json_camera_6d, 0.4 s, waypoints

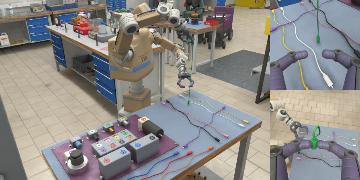R 344 -305 1569, 51 48 71, 66 31 -69, 7, tips 0 -14 130, 0 10 131. L 393 -18 1848, 10 83 -55, -100 8 -6, 26, tips 0 21 130, 0 -21 131. Base. Camera 906, -4 -90 -44
{"right": {"position": [0.344, -0.305, 1.569], "rotation": [0.552, -0.818, 0.161, 0.658, 0.309, -0.687], "gripper": 0.007, "thumb": [0.000, -0.014, 0.130], "index": [0.000, 0.010, 0.131]}, "left": {"position": [0.393, -0.018, 1.848], "rotation": [0.010, -0.556, -0.831, -0.995, 0.076, -0.063], "gripper": 0.026, "thumb": [0.000, 0.021, 0.130], "index": [0.000, -0.021, 0.131]}, "base": [0.000, 0.000, 0.000]}

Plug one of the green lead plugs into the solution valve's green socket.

{"right": {"position": [0.344, -0.305, 1.569], "rotation": [0.551, -0.819, 0.161, 0.658, 0.309, -0.687], "gripper": 0.000, "thumb": [0.000, -0.003, 0.123], "index": [0.000, -0.009, 0.118]}, "left": {"position": [0.391, -0.001, 1.838], "rotation": [0.016, -0.542, -0.840, -0.995, 0.072, -0.065], "gripper": 0.026, "thumb": [0.000, 0.021, 0.130], "index": [0.000, -0.021, 0.131]}, "base": [0.000, 0.000, 0.000]}
